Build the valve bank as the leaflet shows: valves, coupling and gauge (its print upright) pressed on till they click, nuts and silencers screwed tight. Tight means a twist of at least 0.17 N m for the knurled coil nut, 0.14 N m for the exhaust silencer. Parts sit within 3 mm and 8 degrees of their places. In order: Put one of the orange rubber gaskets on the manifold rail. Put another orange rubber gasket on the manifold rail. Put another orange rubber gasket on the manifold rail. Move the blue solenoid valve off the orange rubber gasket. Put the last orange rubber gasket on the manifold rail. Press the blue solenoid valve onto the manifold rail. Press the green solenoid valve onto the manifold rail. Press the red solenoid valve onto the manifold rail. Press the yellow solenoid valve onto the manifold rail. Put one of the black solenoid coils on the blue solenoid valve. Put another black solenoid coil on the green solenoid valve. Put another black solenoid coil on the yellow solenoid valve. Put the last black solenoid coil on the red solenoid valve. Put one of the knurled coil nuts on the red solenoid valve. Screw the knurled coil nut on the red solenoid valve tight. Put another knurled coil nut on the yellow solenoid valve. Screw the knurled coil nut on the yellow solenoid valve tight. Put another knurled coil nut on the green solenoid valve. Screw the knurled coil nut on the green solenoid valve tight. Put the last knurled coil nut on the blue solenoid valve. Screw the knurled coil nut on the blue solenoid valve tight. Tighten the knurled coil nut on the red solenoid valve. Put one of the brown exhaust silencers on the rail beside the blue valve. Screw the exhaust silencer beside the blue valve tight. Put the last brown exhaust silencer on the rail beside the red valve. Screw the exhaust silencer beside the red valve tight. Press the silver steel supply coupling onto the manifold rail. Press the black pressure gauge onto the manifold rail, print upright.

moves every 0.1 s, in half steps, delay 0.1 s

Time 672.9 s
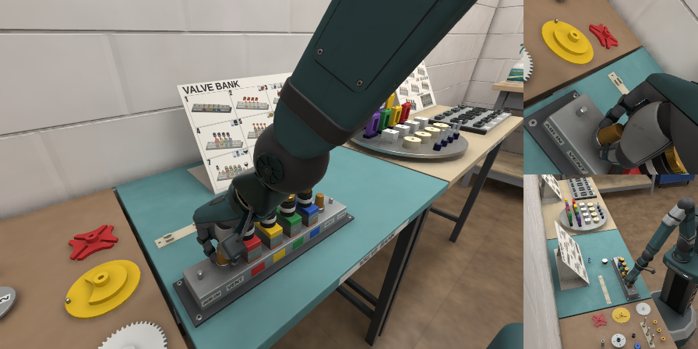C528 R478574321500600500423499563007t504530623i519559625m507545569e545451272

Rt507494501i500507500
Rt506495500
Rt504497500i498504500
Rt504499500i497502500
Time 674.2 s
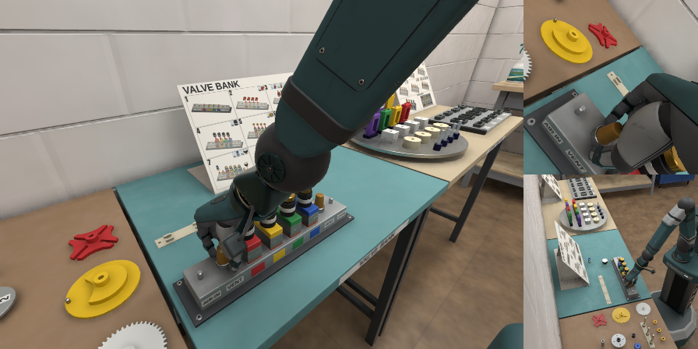C528 R479574322500600501423499564020t514523624i515571626m506544572e545451272

R500444500m500499502
R500438500m500499500
R500454500m500500499
R500480500
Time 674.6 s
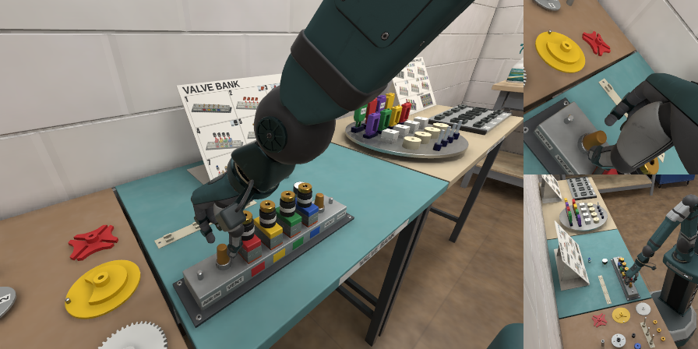C528 R479563322499600501423499564019t515523624i515571626m506543575e553449265

hold
hold
hold
Rt500498500i500503500m500500501
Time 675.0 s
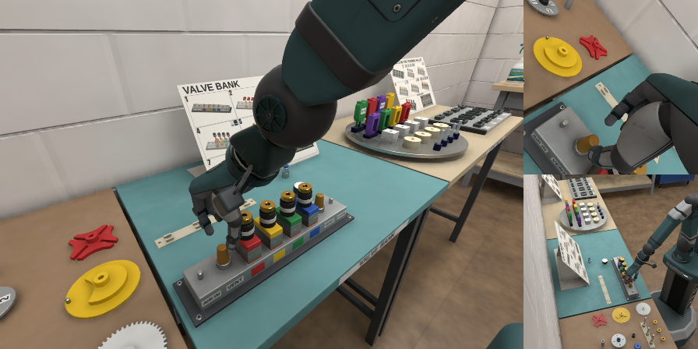C528 R479561322500600500423499564019t515523624i515571626m506544575e553449265

Rt500489502i501513502m499502515
Rt500477502i500524501m498520539
Rt500473500i503525499m498543546
Rt500477496i502520496m499552531
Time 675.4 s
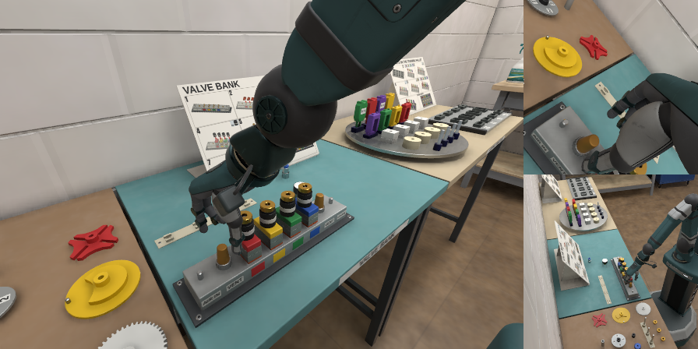C528 R479562322500600500423499564051t515506627i516590628m505553605e553449265

Ri505512497m500538511
Rt500494498m500524501
hold
Rt501499500i501500500
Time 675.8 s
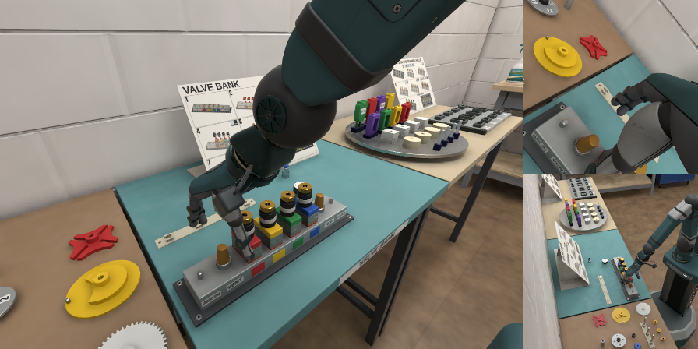C528 R479562322500600500423499564096t515489623i521606624m504603626e553449265

Rt500503501i500497501m500498500
R499480506500502500500t500516501i500488501m500488500
R499454513i500485501
R500444539500508500500t500512500i500488500m500489500
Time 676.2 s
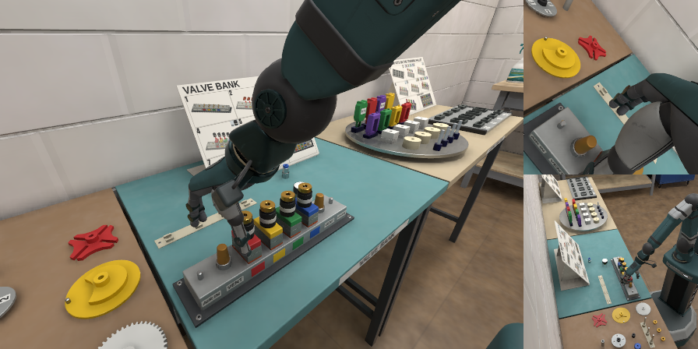C528 R479559322500600500423500564084t515498625i521597626m504598626e554449264

R501456571500514500500t500511500i500489500m500488500
R502476596500518500500t500514500i500488500m500488500
R508490605500518500500t500513500i500488500m500488500
R516496607500520500500t500511500i500488500m500488500
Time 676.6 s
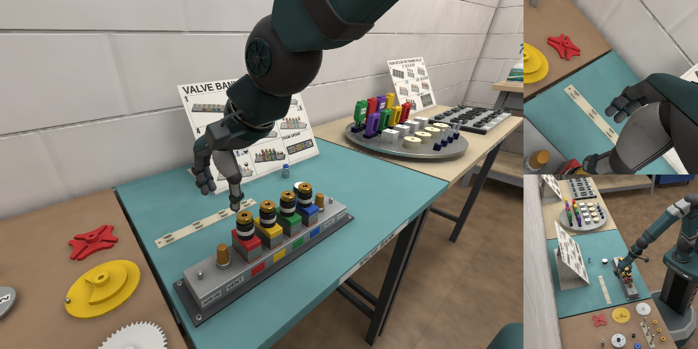C528 R479551337500600500430500571053t515514625i521581625m504583626e554449266

R522500608500520500500t500499500i500499500m500499500
R527502609502518500500t500504499i500497499m500498499
R532502606502518500500t500503500i500496500m500495500
R538500604502518500500t500503500i500496500m500497500
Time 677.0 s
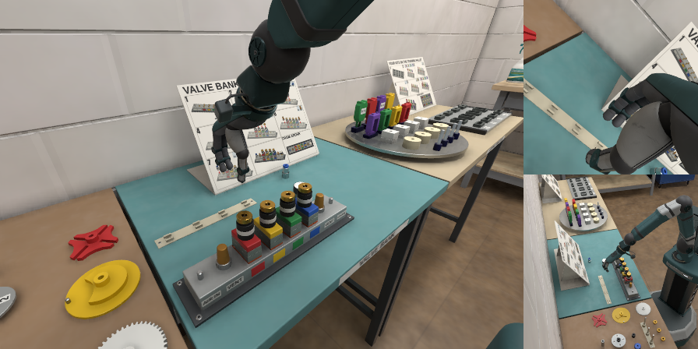C528 R483551360500600500441500581039t515521624i521573625m504575625e548452278

R542500604502518500500t500499500i500500501
R546500601502518500500t500502500i500499500m500499500
R549500600502518502500t499500500
R555500597502518500500t500503500i500497500
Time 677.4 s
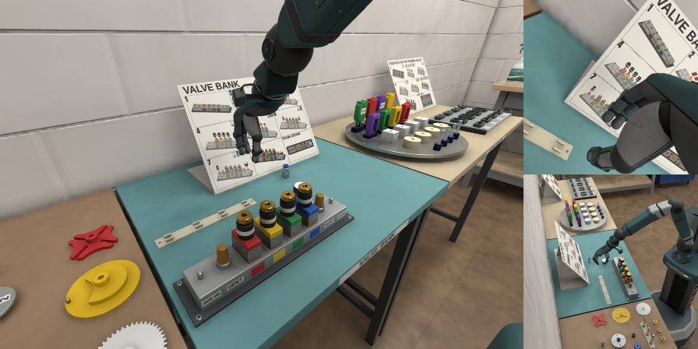C528 R490551378500600500451500587036t515522624i521572626m504574625e546455286

R558500594502518500500t500501500i500499500m500499500
R562502591502518500500m500498500
R563502589502518500500
R564516583502516500500
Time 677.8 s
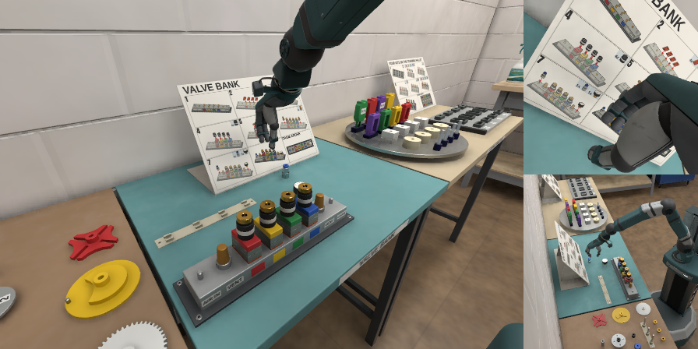C528 R503551399500600500464500593033t515523624i521570626m504571625e547461299

R560536573500514500500
R546562554502510500500
R527580533502506500500
R513576514
